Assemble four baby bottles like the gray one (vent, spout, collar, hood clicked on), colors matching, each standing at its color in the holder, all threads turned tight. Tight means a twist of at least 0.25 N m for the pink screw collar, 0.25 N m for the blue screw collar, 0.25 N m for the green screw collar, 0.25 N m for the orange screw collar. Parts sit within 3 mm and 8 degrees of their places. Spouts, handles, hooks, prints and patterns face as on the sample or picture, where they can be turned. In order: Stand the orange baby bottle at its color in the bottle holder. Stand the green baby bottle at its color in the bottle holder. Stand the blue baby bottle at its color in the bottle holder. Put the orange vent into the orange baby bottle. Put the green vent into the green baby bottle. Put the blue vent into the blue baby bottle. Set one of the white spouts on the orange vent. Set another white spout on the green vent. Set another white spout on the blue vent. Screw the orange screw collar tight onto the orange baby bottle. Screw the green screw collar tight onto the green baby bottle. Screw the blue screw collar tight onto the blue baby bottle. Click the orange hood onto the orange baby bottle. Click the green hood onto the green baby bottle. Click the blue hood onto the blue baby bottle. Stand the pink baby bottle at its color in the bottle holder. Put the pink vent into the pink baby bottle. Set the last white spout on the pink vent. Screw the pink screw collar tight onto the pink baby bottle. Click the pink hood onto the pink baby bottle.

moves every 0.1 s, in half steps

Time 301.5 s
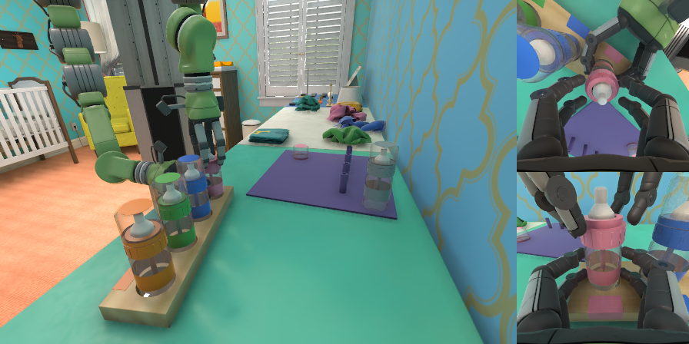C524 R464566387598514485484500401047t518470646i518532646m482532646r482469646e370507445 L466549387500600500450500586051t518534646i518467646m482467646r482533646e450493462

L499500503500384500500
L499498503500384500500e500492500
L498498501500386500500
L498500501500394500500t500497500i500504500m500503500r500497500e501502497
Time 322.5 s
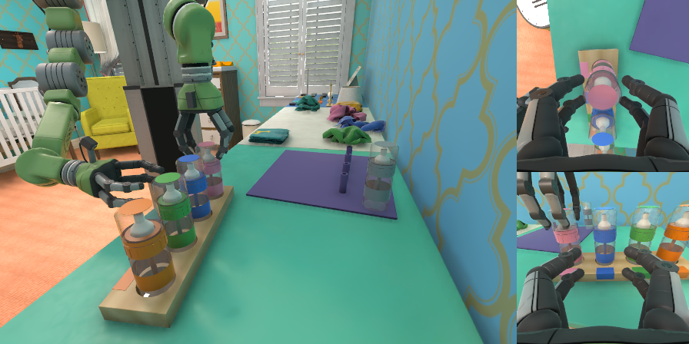C524 R436557369598514485484500401062t519461647i518539647m482538646r482461647e358505441 L466545386500600500598500479054t519535647i518465647m482465647r482535647e451498460

L499480503
L501460502
L506442498
L515436493
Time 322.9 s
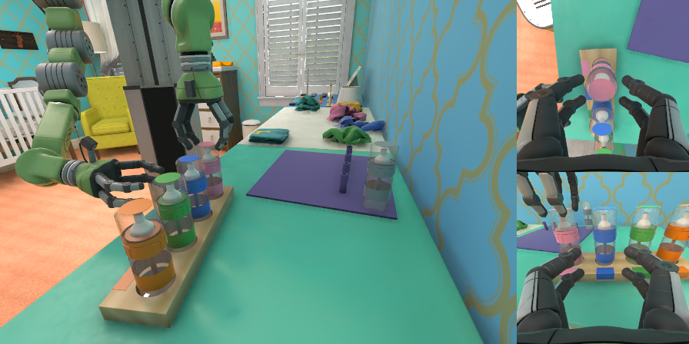C524 R436557369598514485484500401062t519461647i518539647m482538646r482461647e358505441 L467538386500600500598500478054t519535647i518465647m482465647r482535647e451494460

L537444481
L561456470
L570472464
L568482465
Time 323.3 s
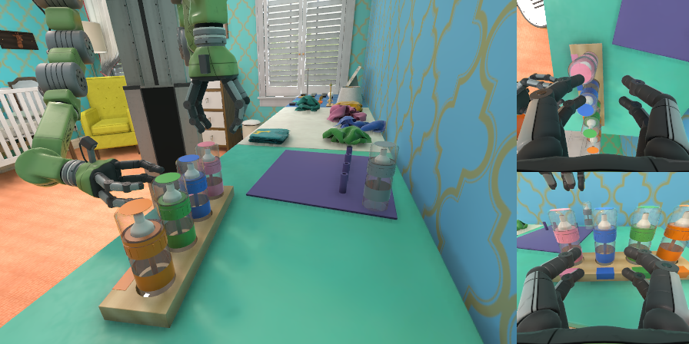C524 R436557369598514485484500401062t519461647i518539647m482538646r482461647e358505441 L478529380500600500598500479054t519535647i518465647m482465647r482535647e456487451

L553488475
L537490483
L517494494
hold
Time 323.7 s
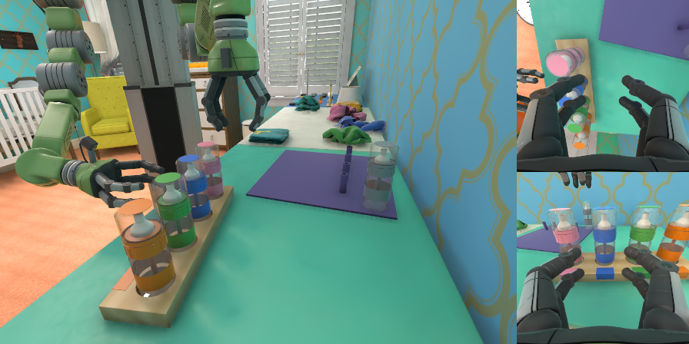C524 R436557369598514485484500401062t519461647i518539647m482538646r482461647e358505441 L486527376500600501598501479054t519535647i518465647m482465647r482535647e460485446

hold
hold
hold
hold
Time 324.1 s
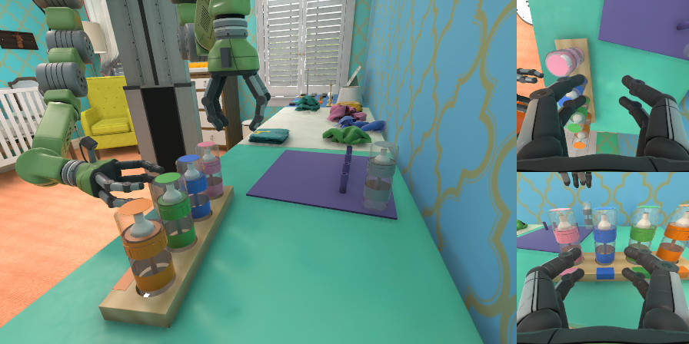C524 R436557369598514485484500401062t519461647i518539647m482538646r482461647e358505441 L486527376500600500598500479054t519535647i518465647m482465647r482535647e460485446

hold
hold
hold
hold
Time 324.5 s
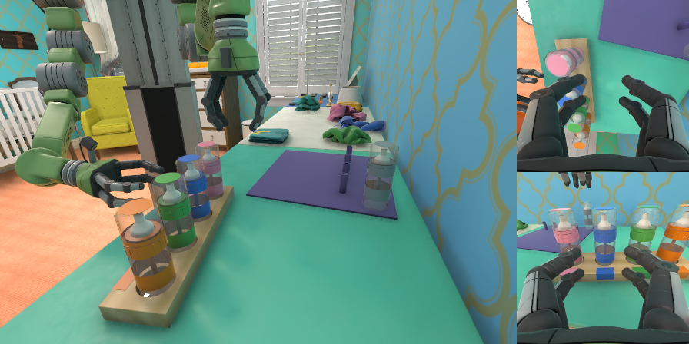C524 R436557369598514485484500401062t519461647i518539647m482538646r482461647e358505441 L486527376500600500598500479054t519535647i518465647m482465647r482535647e460485446

hold
hold
hold
hold
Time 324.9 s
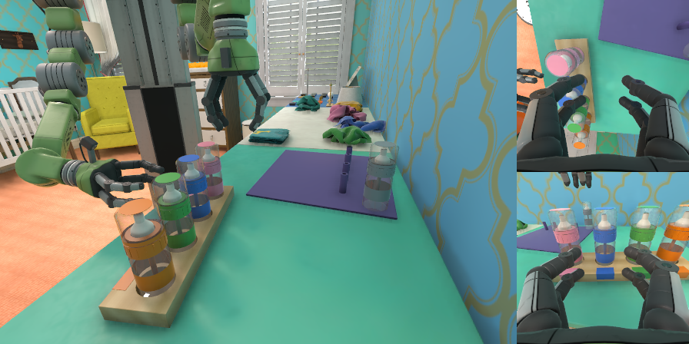C524 R436557369598514485484500401062t519461647i518539647m482538646r482461647e358505441 L486527376500600500598500479054t519535647i518465647m482465647r482535647e460485446

done
